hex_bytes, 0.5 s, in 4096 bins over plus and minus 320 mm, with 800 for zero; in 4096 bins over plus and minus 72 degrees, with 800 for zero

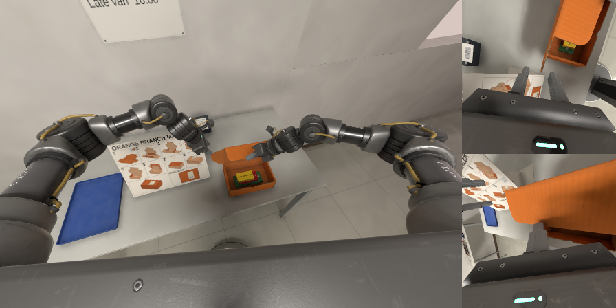R 83 577 399, -62 77 15, 76 54 37, 0. L -104 561 442, 32 91 26, 28 17 -94, 39. Base. Head -4 54. Camera 1615, 0 81 59, 100 0 0

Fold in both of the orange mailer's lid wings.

85594A5FE7E57A5622FFF800800800800800800A6E800800800800800
